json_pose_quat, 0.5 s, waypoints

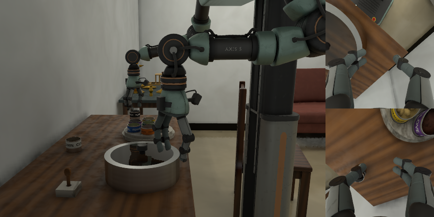R 361 -453 95, -1 0 -100, 54 84 0, 61, tips 0 -40 145, 12 39 146, -12 39 147. L 237 268 133, 0 -1 -100, -50 86 -1, 61, tips 0 40 145, 12 -39 146, -12 -38 146. Base. Camera 295 913 373, -5 -98 -21, -100 5 -1
{"right": {"position": [0.361, -0.453, 0.095], "rotation": [0.004, -0.280, -0.960, -0.001], "gripper": 0.061, "thumb": [0.000, -0.040, 0.145], "index": [0.012, 0.039, 0.146], "middle": [-0.012, 0.039, 0.147]}, "left": {"position": [0.237, 0.268, 0.133], "rotation": [0.001, -0.260, 0.966, -0.003], "gripper": 0.061, "thumb": [0.000, 0.040, 0.145], "index": [0.012, -0.039, 0.146], "middle": [-0.012, -0.038, 0.146]}, "base": [0.000, 0.000, 0.000]}

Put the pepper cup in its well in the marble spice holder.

{"right": {"position": [0.363, -0.557, 0.083], "rotation": [0.001, -0.284, -0.959, 0.001], "gripper": 0.062}, "left": {"position": [0.237, 0.267, 0.133], "gripper": 0.062, "middle": [-0.012, -0.039, 0.146]}}
